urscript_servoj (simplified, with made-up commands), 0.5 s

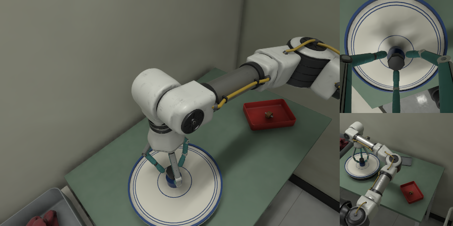R joints 106 7 -82 89 98 -99 -129, 584 117 109, 0 0 -100, -84 -54 0, 48, tips 0 -30 199, 26 15 199, -26 15 200. Torso joints 246. Base. Camera 321 304 667, 55 -44 -71, -70 -70 -11
servoj([1.8506, 0.1238, -1.4335, 1.5591, 1.7106, -1.7282, -2.2562])
rq_move(186)
set_thumb([0.000, -0.030, 0.199])
set_index([0.026, 0.015, 0.199])
set_middle([-0.026, 0.015, 0.200])
set_torso([0.246])
set_base([0.000, 0.000, 0.0000])

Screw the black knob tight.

servoj([1.8350, 0.1233, -1.4126, 1.5584, 1.6952, -1.7437, -2.7462])
rq_move(204)
set_thumb([0.000, -0.023, 0.199])
set_index([0.020, 0.012, 0.199])
set_middle([-0.020, 0.011, 0.199])
set_base([0.000, 0.000, 0.0001])
